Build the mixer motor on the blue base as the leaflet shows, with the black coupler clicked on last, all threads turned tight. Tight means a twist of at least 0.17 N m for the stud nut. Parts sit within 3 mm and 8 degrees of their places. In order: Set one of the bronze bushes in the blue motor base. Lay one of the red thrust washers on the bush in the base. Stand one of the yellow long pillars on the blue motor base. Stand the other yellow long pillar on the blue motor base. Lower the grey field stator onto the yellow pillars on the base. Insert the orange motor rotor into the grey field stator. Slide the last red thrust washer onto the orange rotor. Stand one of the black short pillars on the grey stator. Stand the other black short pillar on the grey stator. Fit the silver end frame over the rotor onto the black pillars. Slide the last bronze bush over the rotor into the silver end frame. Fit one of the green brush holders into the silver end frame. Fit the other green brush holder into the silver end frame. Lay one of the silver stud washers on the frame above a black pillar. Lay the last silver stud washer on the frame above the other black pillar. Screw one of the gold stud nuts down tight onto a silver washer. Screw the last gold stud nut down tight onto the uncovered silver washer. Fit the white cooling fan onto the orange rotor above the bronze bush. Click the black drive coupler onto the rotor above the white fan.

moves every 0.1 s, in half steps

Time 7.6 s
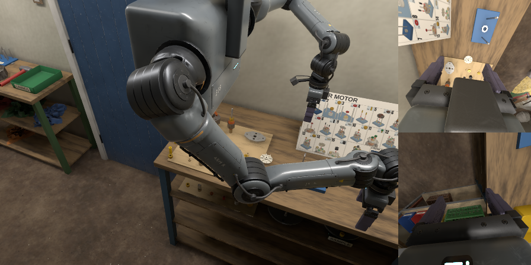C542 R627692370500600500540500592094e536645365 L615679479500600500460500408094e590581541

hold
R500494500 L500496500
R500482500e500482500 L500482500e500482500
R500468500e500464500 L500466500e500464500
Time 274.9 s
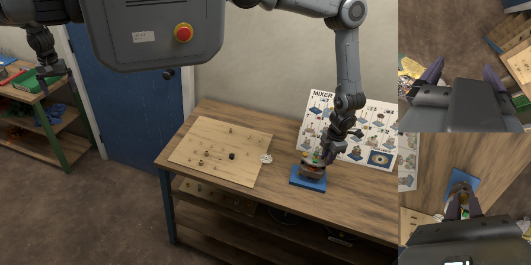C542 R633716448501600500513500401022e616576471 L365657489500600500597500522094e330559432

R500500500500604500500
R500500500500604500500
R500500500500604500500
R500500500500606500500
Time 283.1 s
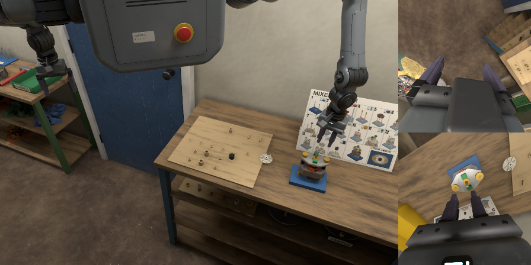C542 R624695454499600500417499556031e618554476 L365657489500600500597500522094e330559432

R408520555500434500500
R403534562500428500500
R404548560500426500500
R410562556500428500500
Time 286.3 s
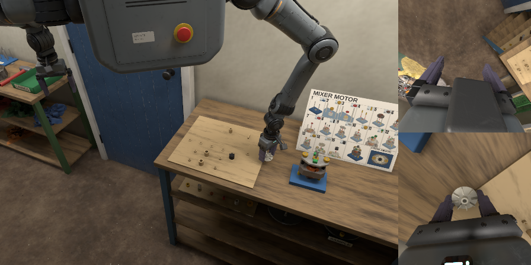C542 R582742481500600500420500440057e603602472 L365657489500600500597500522094e330559432

R514404493
R528386484
R541378474500498500500
R551378465
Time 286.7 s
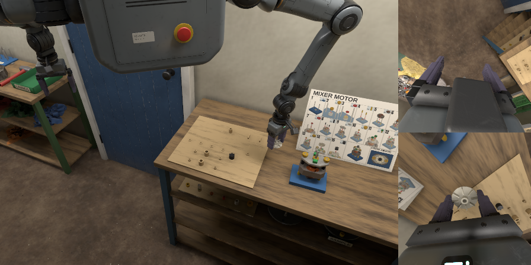C542 R589716476501600500420501440057e614579474 L365657489500600500597500522094e330559432

R560384460499498502500
R572396452499498502500
R583410445500498500500
R590434439500496500500
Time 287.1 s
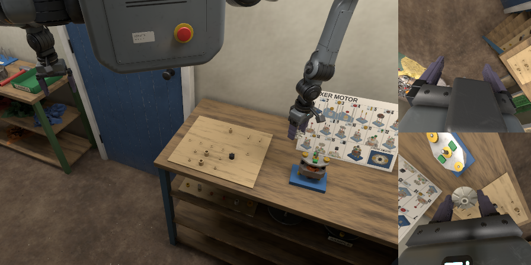C542 R605695465501600500421500438057e618553478 L365657489500600500597500522094e330559432

R592458438
R578490448
R556518463500498500500
R528534479
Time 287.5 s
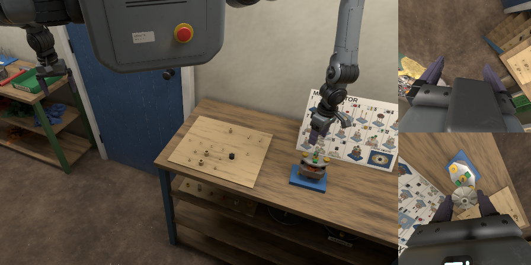C542 R620694455500600500422500437057e618551477 L365657489500600500597500522094e330559432

R512534492
R503520499
hold
hold
R500500500
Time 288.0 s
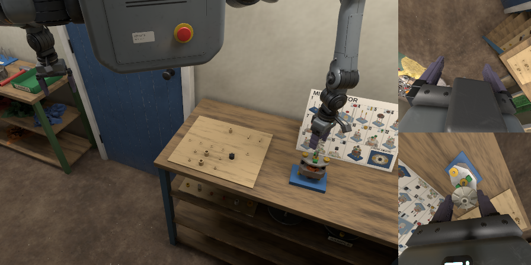C542 R621698454500600500422500437057e618555476 L365657489500600500597500522094e330559432

hold
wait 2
R507512492
R512524486
R510526487
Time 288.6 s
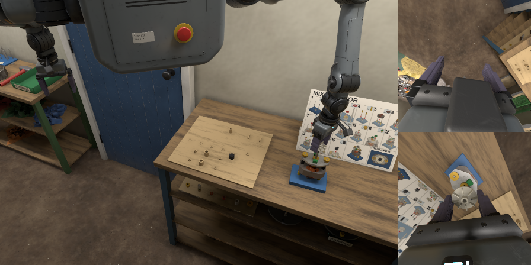C542 R623701452500600500422500437057e618558475 L365657489500600500597500522094e330559432

R507526492
R505530498
R501532498
R500534500
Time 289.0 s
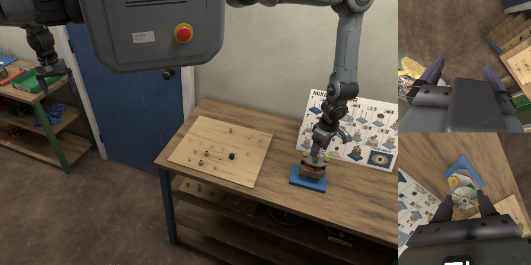C542 R623708452500600500422500437057e618565472 L365657489500600500597500522094e330559432

R500534500
R499524502
R500510500
R502502501
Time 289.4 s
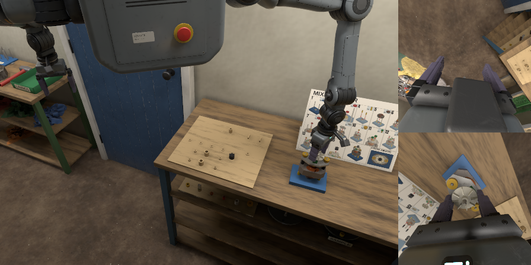C542 R623712452500600500422500437057e617569470 L365657489500600500597500522094e330559432

hold
hold
R500502500502500501510
hold
R500502500500500500500
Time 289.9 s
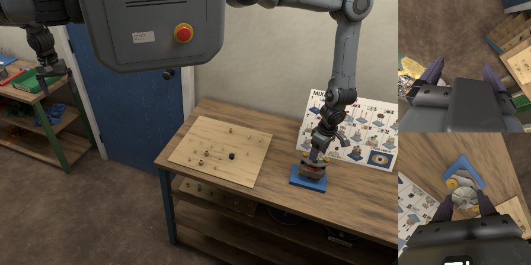C542 R624712452500600501422500437057e617570470 L365657489500600500597500522094e330559432

hold
hold
hold
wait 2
R498484499
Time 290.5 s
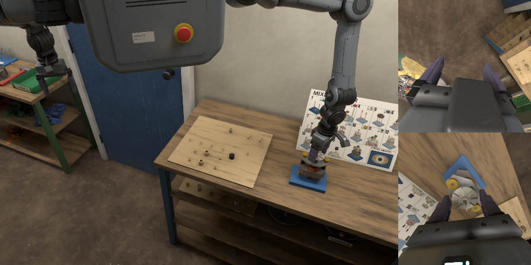C542 R623712452500600500422500437067e617570470 L365657489500600500597500522094e330559432

R497466501
R494446504
R477436508500500500472
R446452521500498500500
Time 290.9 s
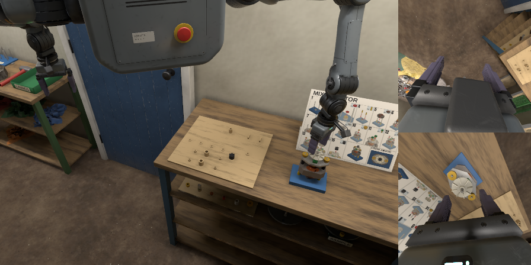C542 R620700453501600500422501437067e618559474 L365657489500600500597500522094e330559432

R413480533500496500500
R388498541500494500500
R380508546500494500500
R377518547499494502500
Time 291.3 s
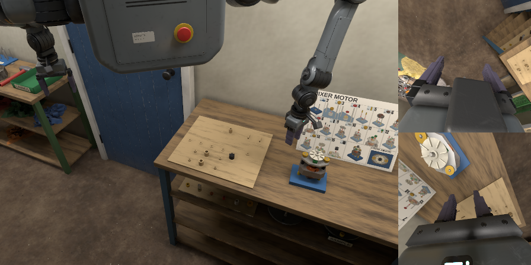C542 R595700463501600500425501434039e618558476 L365657489500600500597500522094e330559432

R379526548499496502500
R382538547500496500500
R384548546500494500500e480594501
R387558543500494500500e471604503
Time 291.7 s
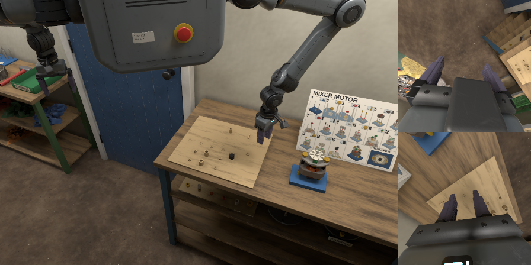C542 R569709473500600500428500431039e616574475 L365657489500600500597500522094e330559432

R393566545500496500500
R399576536500496500500
R408582536500496500500
R424584527500496500500
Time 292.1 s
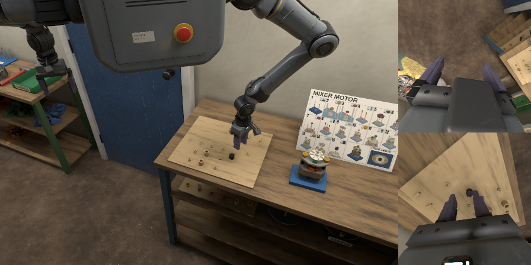C542 R547727482500600500430500428039e604599475 L365657489500600500597500522094e330559432

R443580522
R469562511500498500500
R491540505
R502520501
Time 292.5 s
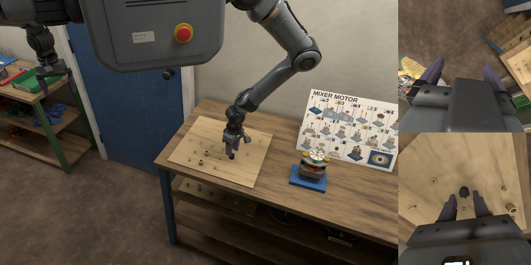C542 R541739484500600500431500428039e594612475 L365657489500600500597500522094e330559432

hold
hold
hold
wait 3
R502516501
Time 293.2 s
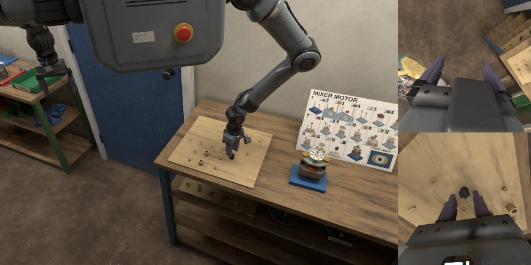C542 R541739484500600500431500428039e594612475 L365657489500600500597500522094e330559432

R502530501
R498530499
R500524500500500500478
R500516500
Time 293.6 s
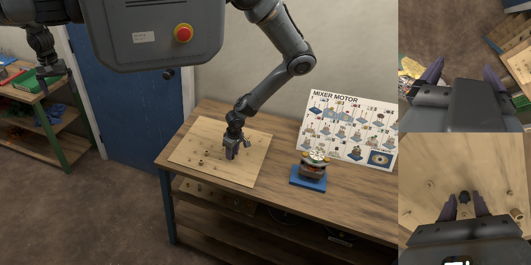C542 R541746484500600500431500428039e590615474 L365657489500600500597500522094e330559432

hold
R500502500
hold
hold
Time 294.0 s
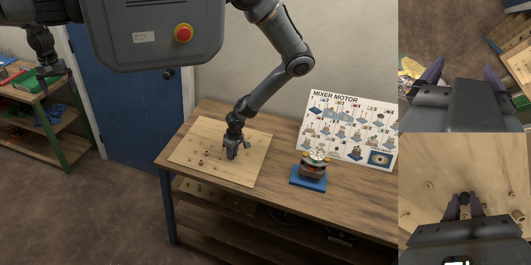C542 R541747484500600500431500428025e589616474 L365657489500600500597500522094e330559432

hold
hold
R500500500500500500492
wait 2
R500484500
R503464499
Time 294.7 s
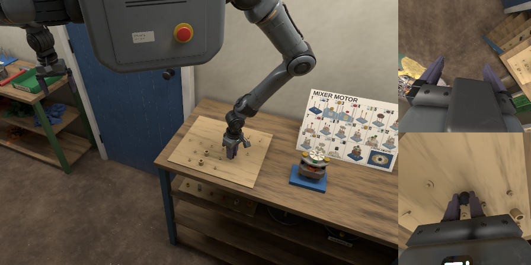C542 R541744484500600501431500428024e590615474 L365657489500600500597500522094e330559432

R512438496e541458510
R525414491
R550400484
R570398472
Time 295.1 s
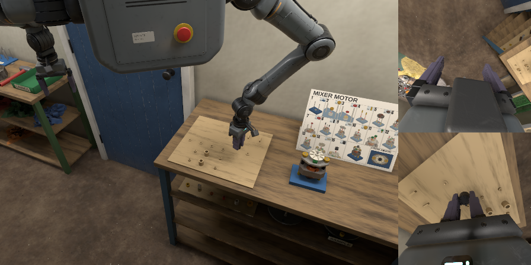C542 R549725481500600501431501428024e602602475 L365657489500600500597500522094e330559432

R582402469
R587408467500498500500
R594414465
R602424462499498502500
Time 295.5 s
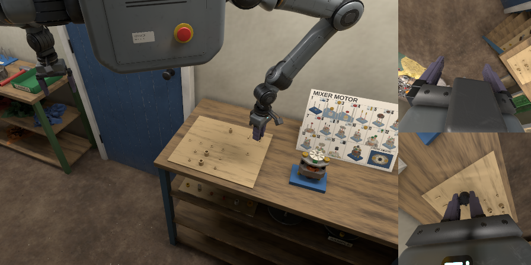C542 R569704474500600501432501427024e615576475 L365657489500600500597500522094e330559432

R608436458
R613446457500498500500
R617460457
R620472454500498500500
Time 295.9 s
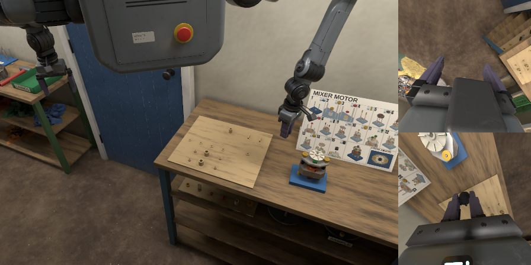C542 R595694464500600500433500426024e618554477 L365657489500600500597500522094e330559432

R621484452500496500500
R618496455
R598512462
R574526472
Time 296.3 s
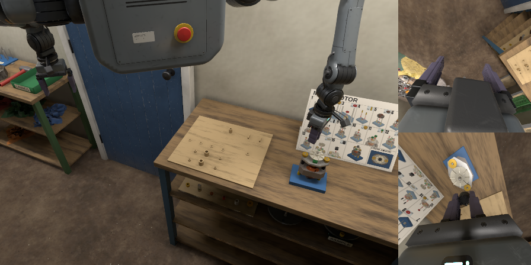C542 R618694455499600500434500425024e618551477 L365657489500600500597500522094e330559432

R541534484
R516532493
R503520499
hold
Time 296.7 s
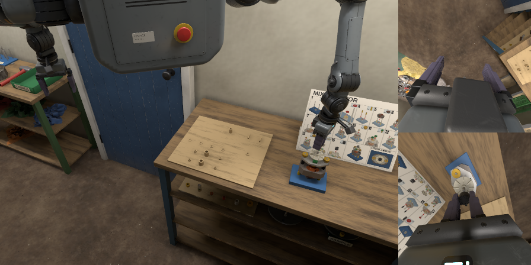C542 R622700453500600500434500425024e618558475 L365657489500600500597500522094e330559432

hold
hold
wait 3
R503506497
R507514494
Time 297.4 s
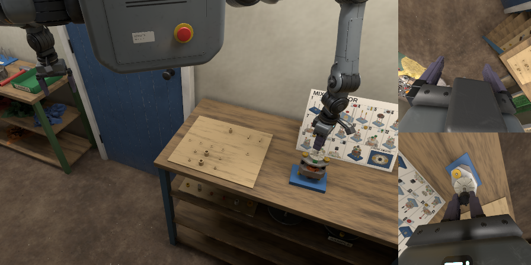C542 R622701453500600500434500425024e618558475 L365657489500600500597500522094e330559432

R507522492
R507524494501498498500
R503520497
R501516498
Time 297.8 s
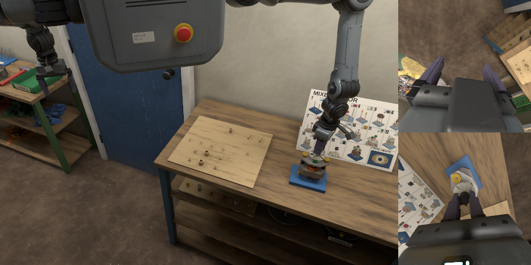C542 R623705452500600500435501424024e618563473 L365657489500600500597500522094e330559432

R500516500
R497516501
R495516502
R493520501
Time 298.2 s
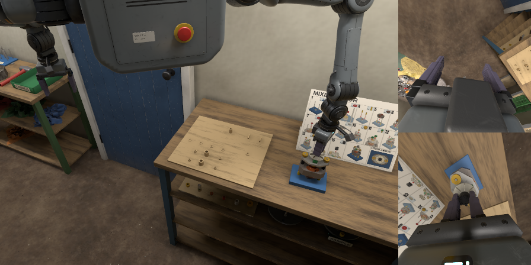C542 R623707452501600500435501424024e618565472 L365657489500600500597500522094e330559432

R491526501
R488530502
R488530502
hold
hold
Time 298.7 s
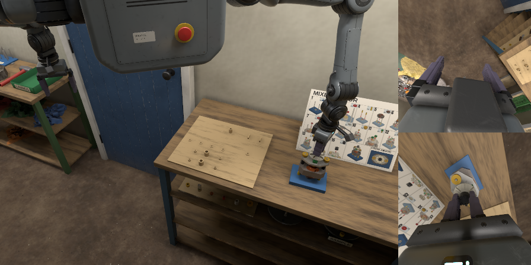C542 R623707452501600500435501424024e618565472 L366658489500600500597500522094e330559432

R491520501
R494510500
R497500501
R500492500
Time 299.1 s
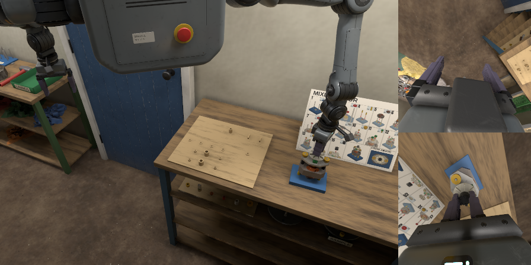C542 R623707452501600500435501424024e618565472 L365657489500600500597500522094e330560432

R500490500
hold
hold
R502500501
R502504501500500500511
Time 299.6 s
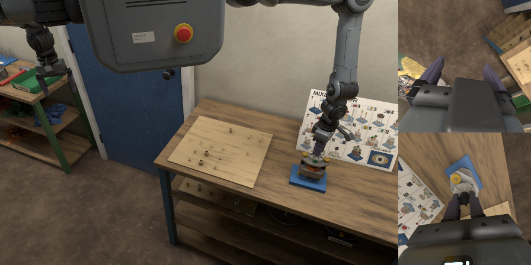C542 R623707452500600500435501424024e618565472 L365657489500600500597500522094e330559432

hold
R500500500
hold
hold
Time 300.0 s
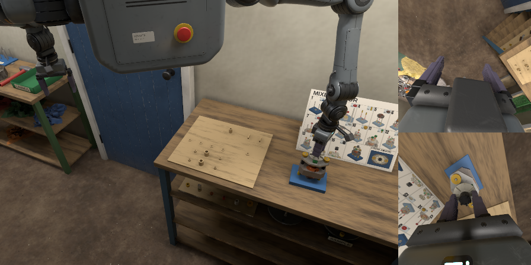C542 R623707452501600500435501424035e618565472 L365657489500600500597500522094e330559432

hold
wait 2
R500488500
R500474500
R496452500
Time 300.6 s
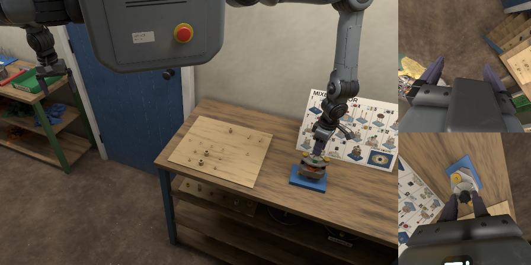C542 R623704452501600500435501424035e618562473 L365657489500600500597500522094e330559432

R483434499500500500540
R456436502500500500540
R429448504499500502540
R418458505499500502540
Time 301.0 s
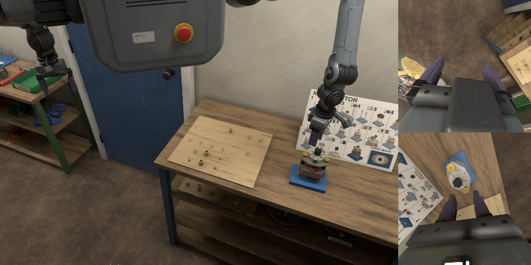C542 R614691452501600500435500424047e618550477 L365657489500600500597500522094e330559432

R424464506500500500540
R445476503500500500533
R467488502
R485494500
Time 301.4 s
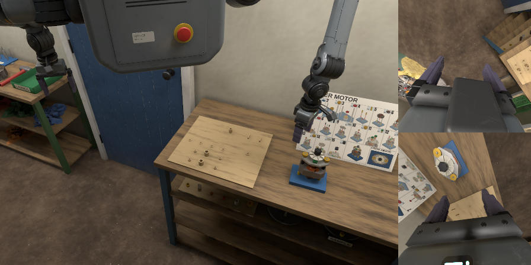C542 R602685453501600500435501424084e617546479 L365657489500600500597500522094e330559432

hold
hold
hold
hold
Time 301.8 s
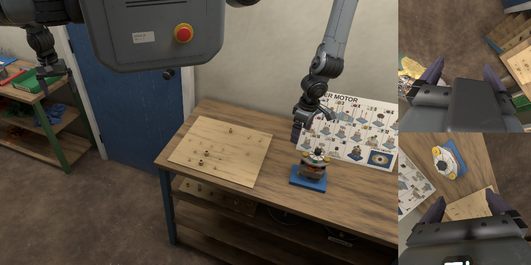C542 R601685453501600500435500424094e617545479 L365657489500600500597500522094e330559432

hold
hold
hold
hold
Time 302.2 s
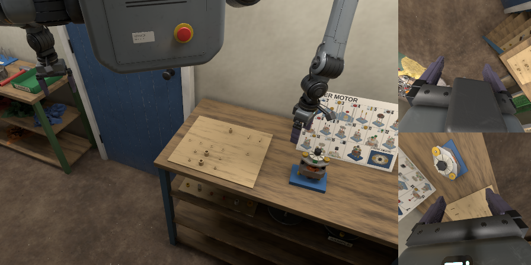C542 R601685453501600500435500424094e617546479 L365657489500600500597500522094e330559432

done
